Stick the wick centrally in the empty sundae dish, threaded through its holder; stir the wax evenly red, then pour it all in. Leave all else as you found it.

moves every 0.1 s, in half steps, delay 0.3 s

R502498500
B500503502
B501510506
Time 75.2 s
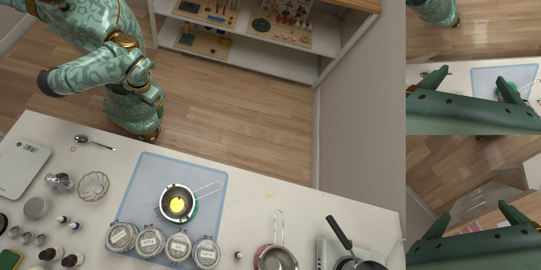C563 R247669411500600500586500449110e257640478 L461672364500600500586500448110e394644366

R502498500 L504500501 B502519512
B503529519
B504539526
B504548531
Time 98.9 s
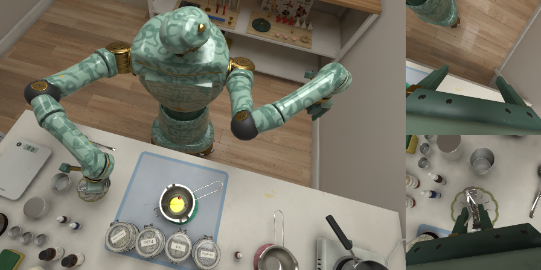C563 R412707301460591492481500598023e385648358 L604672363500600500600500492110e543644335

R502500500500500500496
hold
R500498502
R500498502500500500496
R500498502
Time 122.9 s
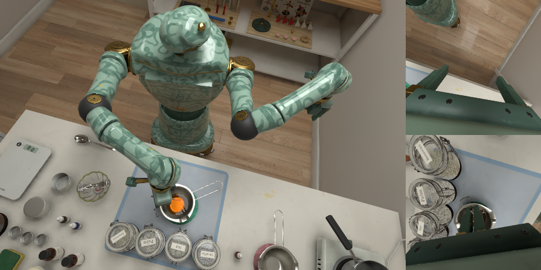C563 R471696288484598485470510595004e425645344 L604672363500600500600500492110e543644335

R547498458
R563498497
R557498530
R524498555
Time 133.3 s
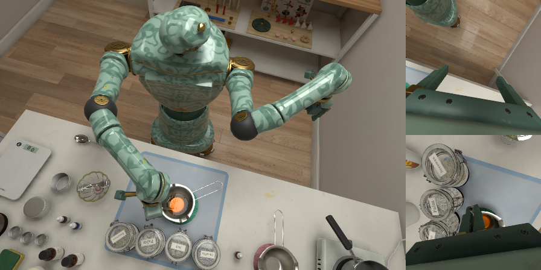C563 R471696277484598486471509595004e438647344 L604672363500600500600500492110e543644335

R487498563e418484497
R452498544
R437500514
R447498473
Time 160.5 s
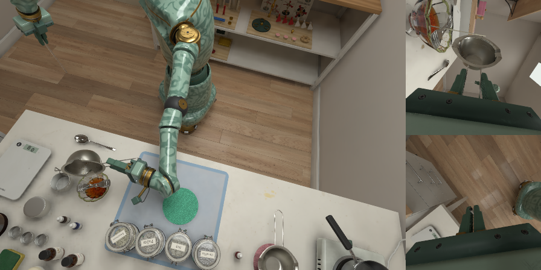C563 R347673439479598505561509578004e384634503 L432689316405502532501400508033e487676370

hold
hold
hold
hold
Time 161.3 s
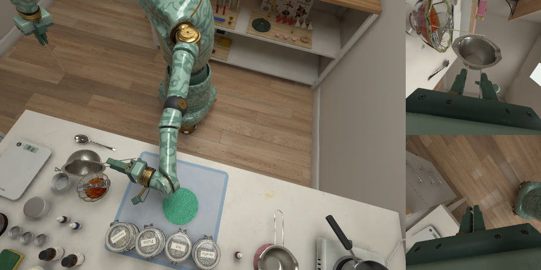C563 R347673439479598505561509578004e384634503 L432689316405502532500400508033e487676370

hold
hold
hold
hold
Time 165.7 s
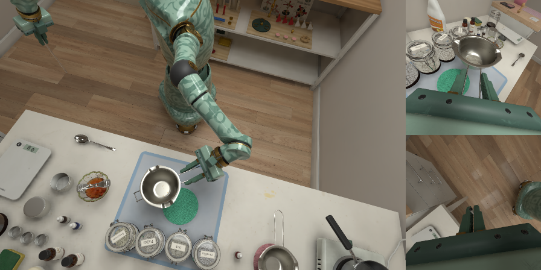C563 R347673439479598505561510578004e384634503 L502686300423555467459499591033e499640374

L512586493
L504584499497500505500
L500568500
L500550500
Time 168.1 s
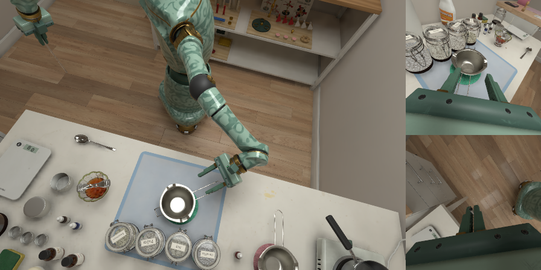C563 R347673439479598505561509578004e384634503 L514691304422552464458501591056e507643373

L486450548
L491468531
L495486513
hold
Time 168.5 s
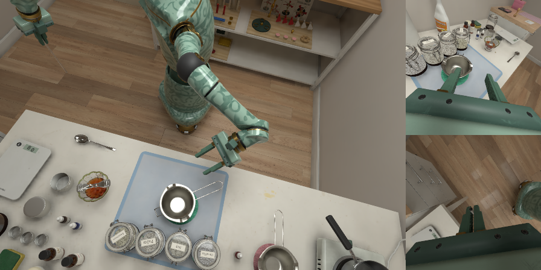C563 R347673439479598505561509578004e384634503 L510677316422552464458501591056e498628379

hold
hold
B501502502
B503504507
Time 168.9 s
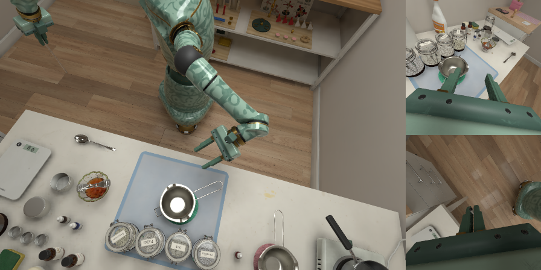C563 R347673439479598505561509578004e384634503 L510676318422552465459500591056e498626380

B506508514
B508511520
B510515525
B512518530
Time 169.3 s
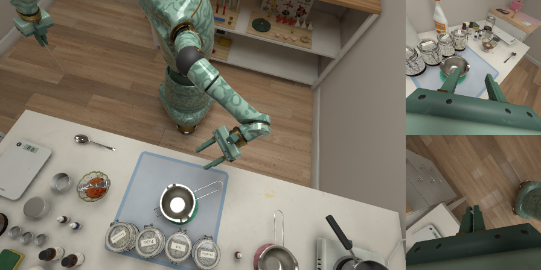C563 R348673434479598504560510580004e384634498 L513675316423552463457500590056e500626378

B514521535
B516523540
B517525543
B518528547
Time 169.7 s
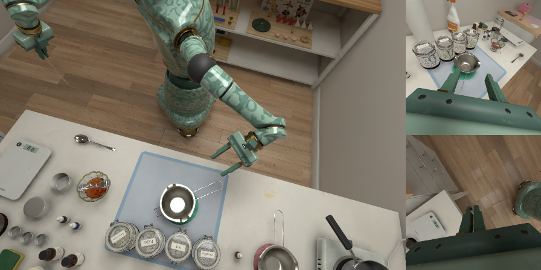C563 R355673413478598502553510584004e386634480 L530675309426552457450500587056e512626370

B519529549
B520531552
B521532554
B522533555
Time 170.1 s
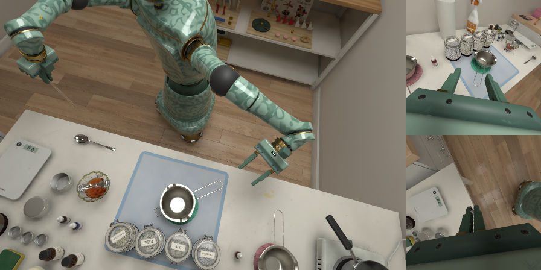C563 R370673382478598500541509591004e391634453 L556676302432552448439500579056e530626360

B522533555
B521532554
B521532554
B520530551
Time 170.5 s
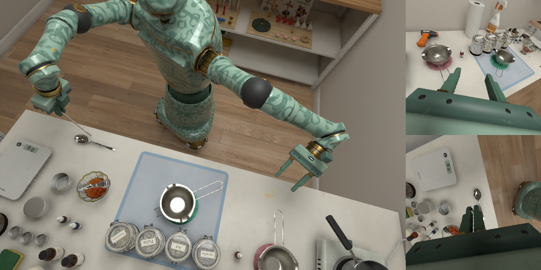C563 R392673348479598496527509596004e402634421 L589676298441552438427500569056e554626351

B519530550
B518528547
B517526544
B516522539
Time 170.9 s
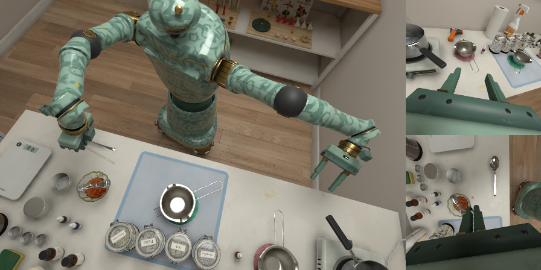C563 R419673319479598493512509599004e417634392 L620676299451552430418500557056e578626346

L497496503 B514520534
B512518530
B510515525
B508511520
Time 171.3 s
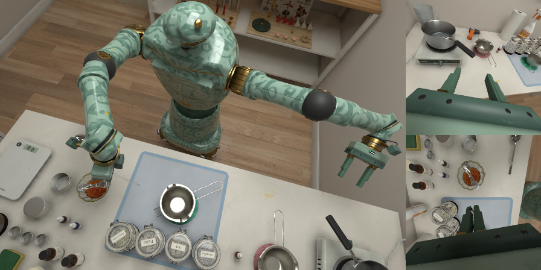C563 R442673299480598491500509600004e432634372 L645676303460552425412500547056e597626345

B505507513
B503504507
hold
hold
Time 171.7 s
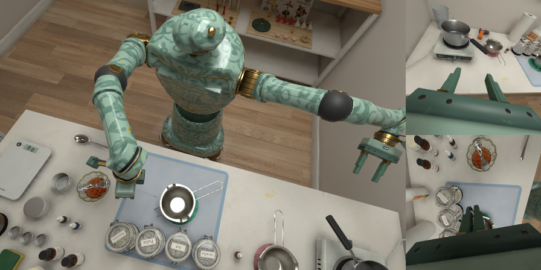C563 R455673290481598490494509599004e440634362 L657676306464552422409500542056e607626345

hold
hold
hold
R504506499499498496500
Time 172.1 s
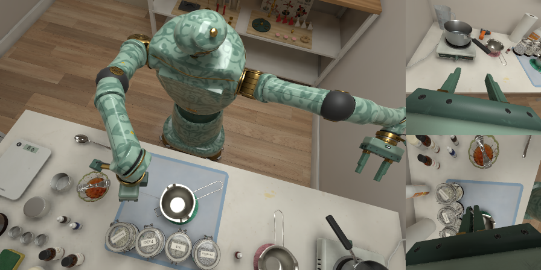C563 R456673289481598489494510599004e441634361 L658675306465552422409500541056e607626345

R511514497501496488500
R520526493501492478500
R528536488501488469500
R530542487500484465500
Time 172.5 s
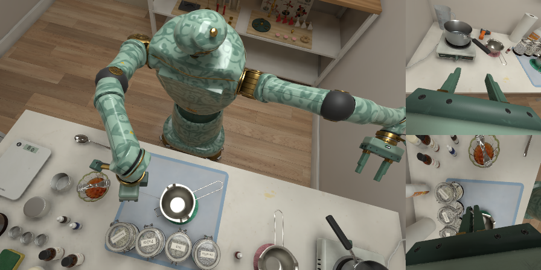C563 R457674289484598489493510599004e440635361 L658676306465552422409500541056e607626345

R534544488500484465500
R534546488501484463500
R534550488500486465500
R525560490500490473500
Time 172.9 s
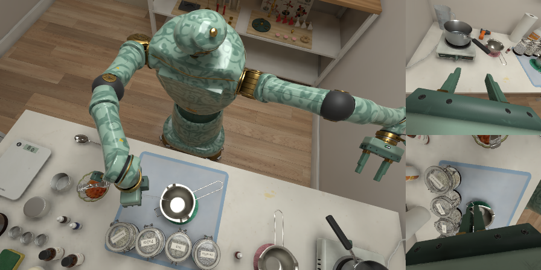C563 R463683286508599490485511598004e435642359 L658676306465552422409500541056e607626345

R516568494500494482500
R507570498
R502570500
R500554502498500500500
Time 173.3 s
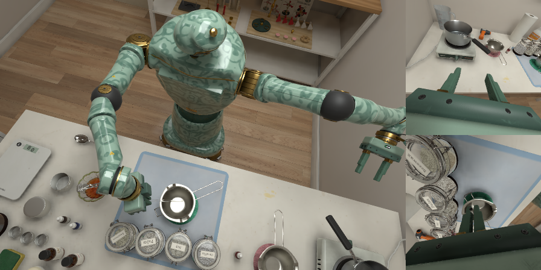C563 R468695284528596492480514597004e432652357 L658676306465552422409500541056e607626345

R500538502
R500524502
R500516502500500500521
R500508502
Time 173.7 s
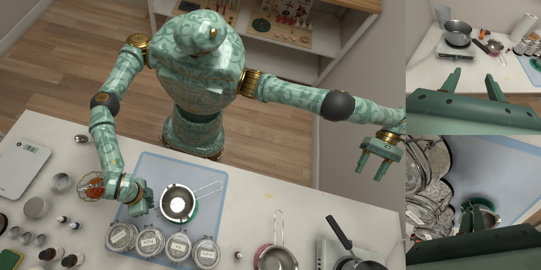C563 R468707284529595492480515597004e429659357 L658676306465552422409500541056e607626345

hold
hold
hold
hold
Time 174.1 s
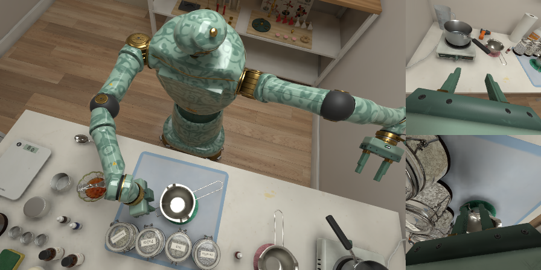C563 R468710284529595492480514597025e428661357 L658676306465552422409500541056e607626345

hold
hold
R500486502
R496472501
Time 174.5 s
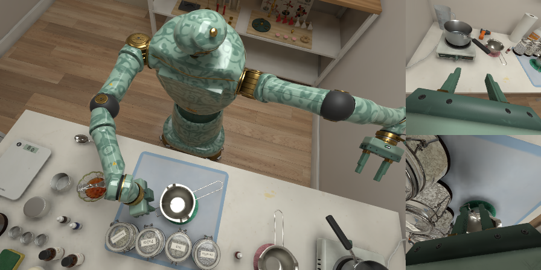C563 R468710284529595492480514597025e428661357 L658676306465552422409500541056e607626345

R491446502
R489424503
R488404505
R490396506
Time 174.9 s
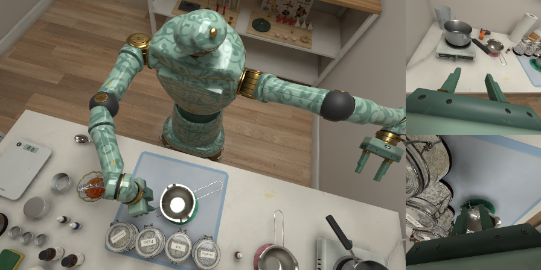C563 R468704284529595492480514597025e428657357 L658676306465552422409500541056e607626345

R493402504
R495414503
R496434501
R498458501
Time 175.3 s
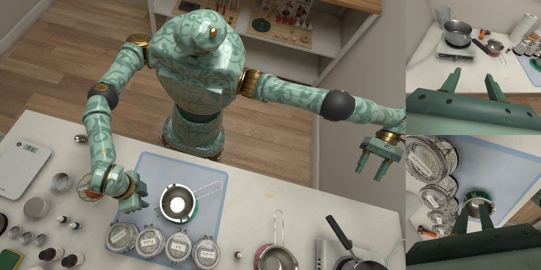C563 R465684285530595492480515597025e432646358 L658675306465552422409500541056e607626345

R500480502
R500494502
hold
hold
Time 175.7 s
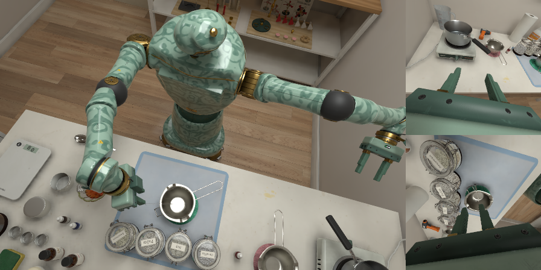C563 R465674285530595492480515597025e440642358 L658676306465552422409500541056e607626345

hold
hold
hold
hold
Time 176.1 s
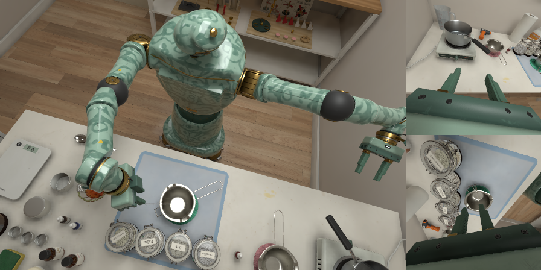C563 R465674285530595492480515597025e440642358 L658676306465552422409500541056e607626345

hold
hold
hold
hold
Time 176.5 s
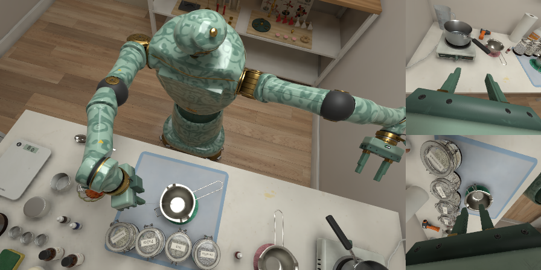C563 R465674285530595492480515597025e440642358 L658676306465552422409500541056e607626345

hold
hold
hold
hold
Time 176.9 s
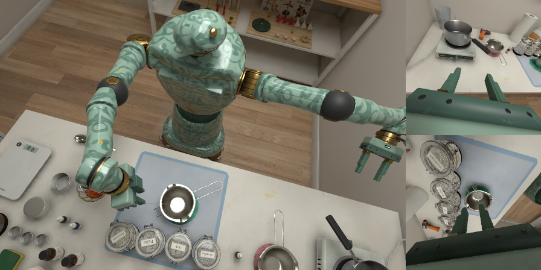C563 R465674285530595492480515597025e439642358 L658676306465552422409500541056e607626345

hold
hold
hold
hold
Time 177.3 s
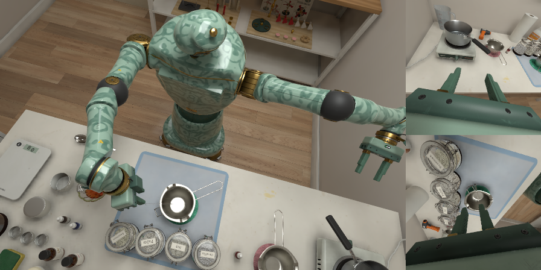C563 R465674285530595492480515597025e439642358 L658676306465552422409500541056e607626345

done
